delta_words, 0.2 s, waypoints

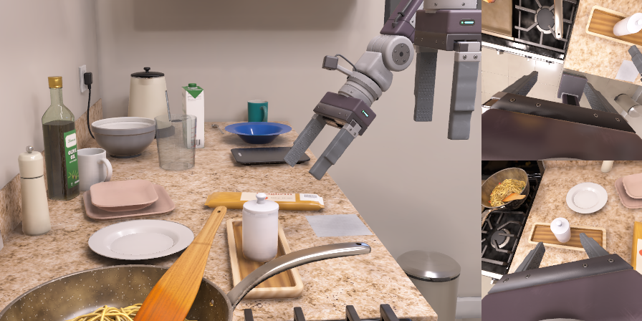R 115 276 1030, -61 74 -27, -41 0 91, 84. L 266 147 776, 0 100 0, -7 0 100, 110. Camera 447, 0 25 97, 100 0 0

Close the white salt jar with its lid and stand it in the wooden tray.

done
